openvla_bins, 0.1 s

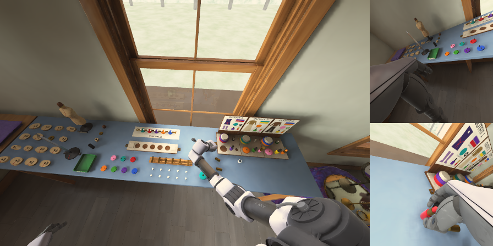R 171 196 934, 0 59 81, 82 -47 34, 27, tips 15 26 124, 22 68 125, 5 68 125, -11 40 66, -27 38 59. L -482 468 487, 0 59 81, 59 65 -47, 96, tips 15 12 123, 26 -105 124, 5 -106 125, -16 -106 122, -40 -102 103. Base. Camera 908, 0 -59 -81

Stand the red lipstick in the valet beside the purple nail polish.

128 128 129 128 128 128 47 128 129 128 127 126 128 128 127 128 128 128 128 128 128 128 128 128 128 128 128 128 255 128 128 128 128 128 128 128 128 128 128 128 128 128 128 128 128 128 128
